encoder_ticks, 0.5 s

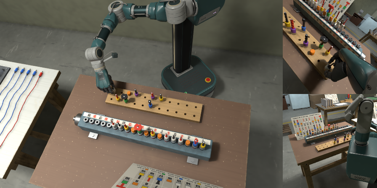R joints 102 143 -96 97 102 -61 -22, 130 -633 836, 7 15 -99, 90 -43 0, 16, tips 15 25 124, 15 68 126, 7 43 74, -10 40 66, -21 39 59. Torso joints 572. Base. Camera 808 -673 1874, -47 13 -87, 49 86 -13
3209,3676,960,3156,3214,1351,1801,16,15,25,124,15,68,126,7,43,74,-10,40,66,-21,39,59,572,0,0,2048

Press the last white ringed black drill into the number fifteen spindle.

3212,3676,955,3153,3214,1353,1798,6,15,28,124,16,57,126,7,44,74,-10,40,65,-21,39,58,572,0,0,2048
